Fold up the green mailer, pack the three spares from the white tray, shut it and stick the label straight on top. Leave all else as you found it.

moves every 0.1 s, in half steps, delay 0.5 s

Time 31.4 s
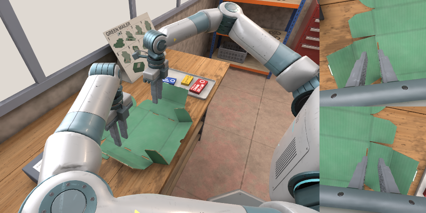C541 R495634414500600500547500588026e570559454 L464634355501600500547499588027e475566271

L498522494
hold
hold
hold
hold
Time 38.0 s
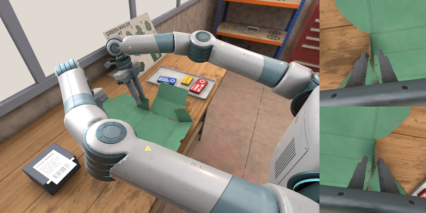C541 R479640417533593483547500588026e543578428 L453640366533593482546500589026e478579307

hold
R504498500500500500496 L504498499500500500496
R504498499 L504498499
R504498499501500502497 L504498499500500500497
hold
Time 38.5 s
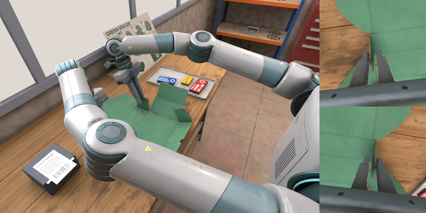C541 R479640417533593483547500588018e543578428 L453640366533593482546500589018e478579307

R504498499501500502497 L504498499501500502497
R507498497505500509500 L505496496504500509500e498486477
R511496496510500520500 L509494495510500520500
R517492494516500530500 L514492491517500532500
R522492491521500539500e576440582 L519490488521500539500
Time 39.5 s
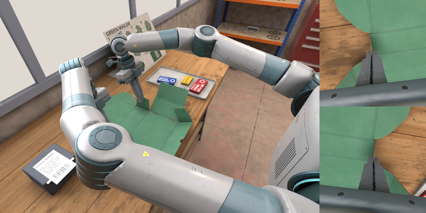C541 R480639417525596487547500588002e549573436 L454639366525596486547500588002e476575299

R542500480536498566500 L539500479534502568500
R542504480536498567500 L541504478535502570500
R542510480536500566500 L541510478536500567500
R542516480536500566500 L541516478536500566500
R541522478530500555500 L541522478530500555500
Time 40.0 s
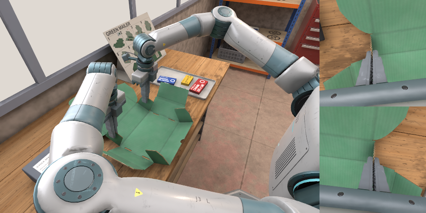C541 R485637415490599506547500588002e566560451 L458637364490599505546501589003e475567276

R545530477521500537500 L545532477521500537500
R541536478510500520500 L542538480510500520500
R535540480504500505506 L538540481503500507506
R527534486500500500500 L527534486500500500500e497518514
L516524492e498510507
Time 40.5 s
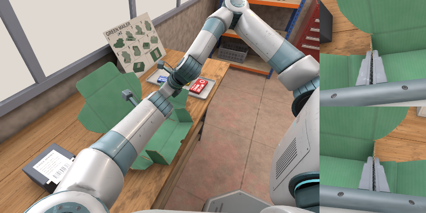C541 R492637411445578529547500588003e575554455 L465637360444578529547501588003e475566262

hold
hold
hold
hold
hold
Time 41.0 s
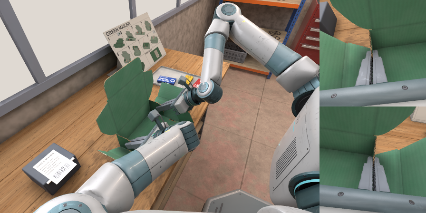C541 R499642407431563536547500588003e569560453 L472642356431563536547500588003e473574265

hold
R502498499500500500500
hold
hold
hold
R500498500500500500516 L502504499499500498490
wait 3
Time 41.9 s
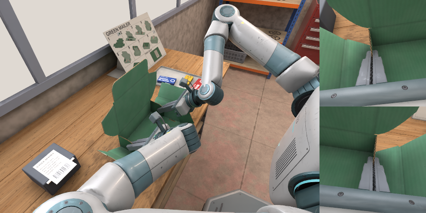C541 R500643406431563536547500588002e568561453 L473643356432563536547500588002e473573266

R504492499499500496500 L502504499499498498500
R507474497495500487500 L504504500499494498500
R511448496490500478500 L506504504499488498500
R517418494484500470500 L507504506499482498500
R527406487479500463500 L505504509499480498500
R542410480474502454500 L505504509499478498500
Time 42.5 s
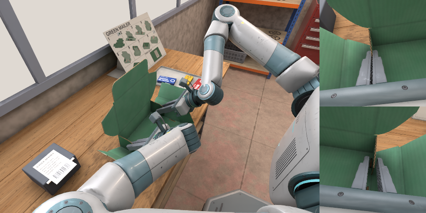C541 R500643406432564536547500588018e569561453 L473643356432563536547500589002e473573266

R557428470471500447500 L505504509499478498500
R569452463467500442500 L505504509499476498500
R580474457466500440494e519488504 L505506509499476498500e504502561
R587490454466500440500e504504505 L504506511499476498500e508492561
R587502454468500444488e494516507 L504504509499478498500e511484558
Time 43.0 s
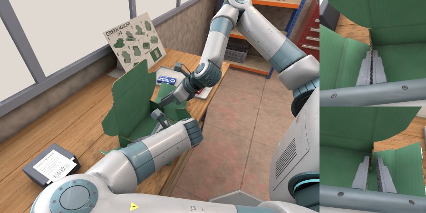C541 R503631406445577530547499588018e577550454 L473643357428564529537500593002e473574273

R581510459473500452500 L505504509499482498500e512482549
R563512468479500463500 L504504505499486498500e509484535
R542508480
R522504490
hold
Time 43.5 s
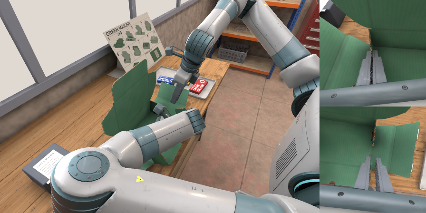C541 R517624398480597511547500588000e584543455 L474643359425564516521500598002e474574285

hold
hold
hold
hold
hold
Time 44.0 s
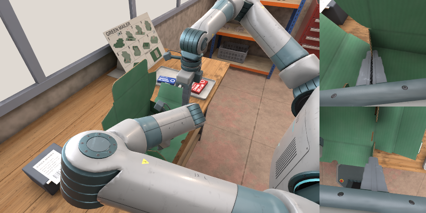C541 R527625393499600500547500588000e583546456 L474643359424564510513500599002e476570292

R499500498
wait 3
R499508498
R499518498499500498500
R499522498
R498520501
R491514505
R480508510
R466508517
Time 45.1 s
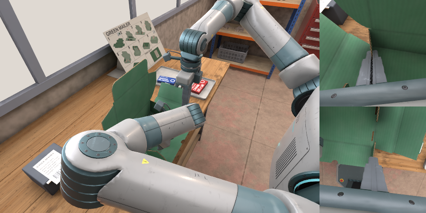C541 R527626393500600500547500588000e582546456 L474643359424564510513500599002e476570292

R452512525
R444518528
R442524528e474524493
R444532528e471526492
R447536524
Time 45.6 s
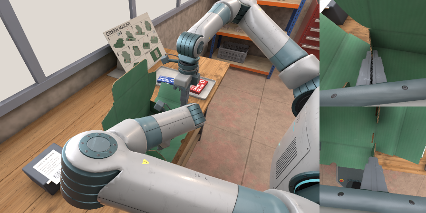C541 R525629394500600500547500588000e581548456 L474643359424564510513500599002e476570292

R455538522
R462540519
R473540514
R482536509
R490528502
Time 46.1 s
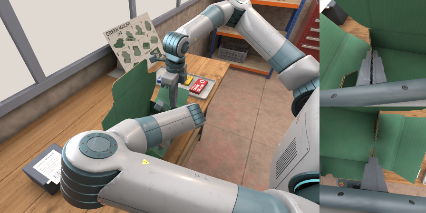C541 R514631399500600500547500588000e577551455 L474643359424564510513500599002e476570292

R492518497
hold
R494516496
hold
hold
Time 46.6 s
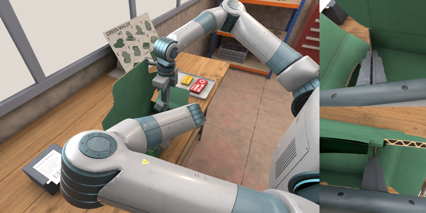C541 R507637403501600500547500588000e573556455 L474643360424564511514500599002e476570292

L500500500500500500500
hold
hold
hold
L499500498500500500513
hold
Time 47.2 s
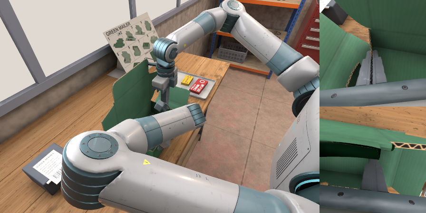C541 R506637402501600500547500588000e572557454 L474643360424564511514500599002e476570291

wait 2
L500498500
L503484501498500494500
L504464500497502486500
L506432498494504472500
L509406495493508460500
L508396488492516452500e513432394
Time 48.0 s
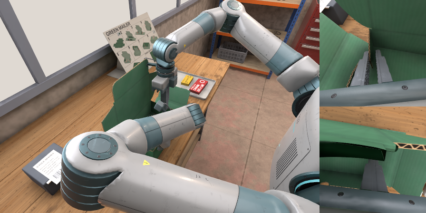C541 R506637402501600500547500588000e571557454 L474643359424564511514500599015e476570291

L509400479490524446500e512450384
L501418457492534445500
L489438431496538444500
L475456405500540444500
L466466389505540445500
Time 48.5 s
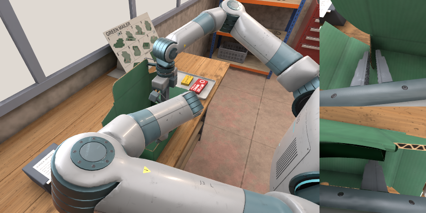C541 R506637402501600500547500588000e571557454 L475635359432573510515501599015e476564284

L459480381509536445500
L452494379514528446518
L450506386516520447500e524566388
L450514397516512451514
L457526414517506461500
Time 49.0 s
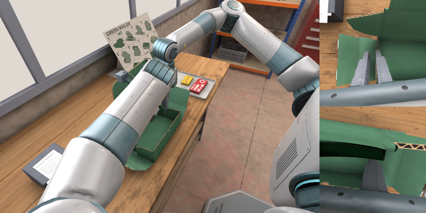C541 R506637402500600500547500588000e572557454 L474619349467593516536497593015e478561256

L464538433518504474505
L476554454517502483500
L486564475517500489500
L495562493514500492500
L502554506511500496500
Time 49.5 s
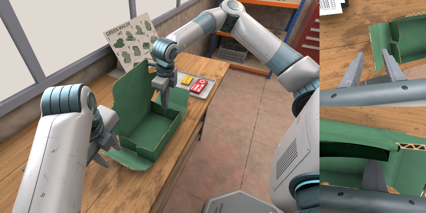C541 R506637402501600500547500588000e572557454 L465618326507596527547473584046e482574229

L503536507
hold
hold
hold
hold
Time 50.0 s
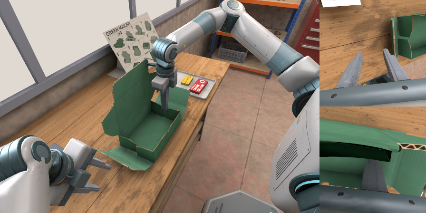C541 R506637402501600500547500588000e572557454 L460628317521590539543456579051e486585218

hold
hold
L501500504
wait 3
L508496516499500498500
L517492532499500498508e489488521
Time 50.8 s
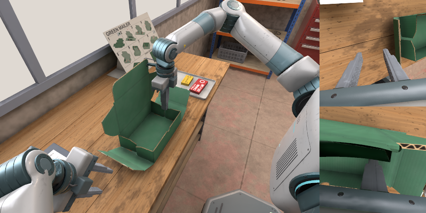C541 R506637402501600500547500588000e571557454 L460633317522589541543453577051e486587217

L529480553
L536468567499498498511
L542464576
L545466584502500499511
L548478587
L549490589e475484563
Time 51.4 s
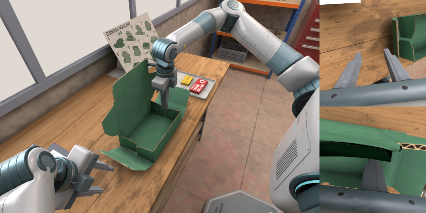C541 R506637402501600500547500588000e572557454 L461633319522588541543453578059e486587218

L546506587500500500500e476490560
L544522582e477496562
L542532578e479502557
L540534572498500501500e480500561
L534534562491500505500
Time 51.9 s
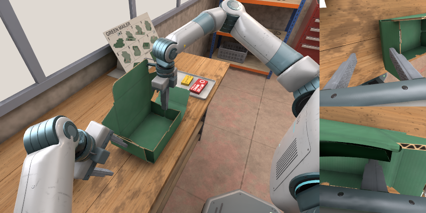C541 R506637402501600500547500588000e571557454 L469627334523588541542453578081e481583228

L527534548482500509478
L518534530473500514500
L509534514466500517465
L503536501461502521500
L499540498461502521497
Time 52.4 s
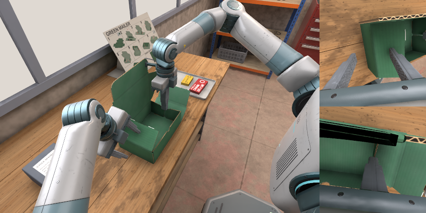C541 R506637401500600500547500588000e571557454 L478630350523588541542453578080e477581240

L499546496461500521500
L497550497463500521493
L499550496470500516500
L499548498479500512500
L495534491
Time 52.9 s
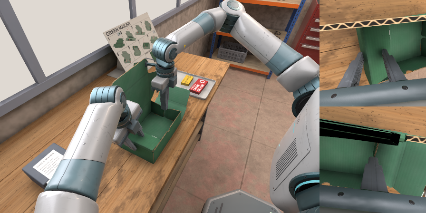C541 R506637402500600500547500588000e571557454 L481637356514596525545471584045e474576254

L491518482e500500500
L491504482
L492496486
hold
L497494493498500501463
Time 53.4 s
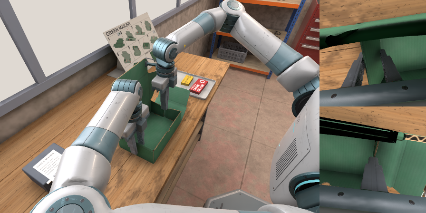C541 R506637402500600500547500588000e572557454 L481646355502600502548497588036e473573269

hold
hold
hold
L504502505
L505512507
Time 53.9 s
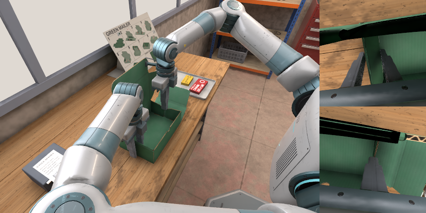C541 R506637402500600500547500588000e572557454 L480648354501600501548499588037e473573269

L505522507
L505530507
L504532505
L505534507
hold
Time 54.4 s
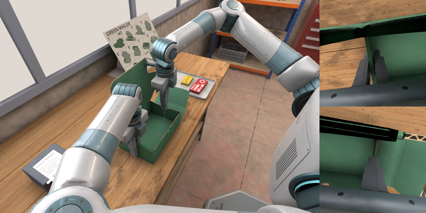C541 R505637401500600500547500588000e571556454 L479648352500600499547501588010e473573268

hold
hold
hold
L505532507
hold
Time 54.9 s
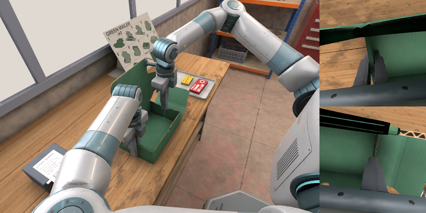C541 R505637402499600500547500588000e571557454 L479649352500600500547500588009e473573268

R503504503
R503482501 L505530507
R505450509497500499500 L505528507
R514412525493500503500 L504524505
R529398553488500507500 L504522505
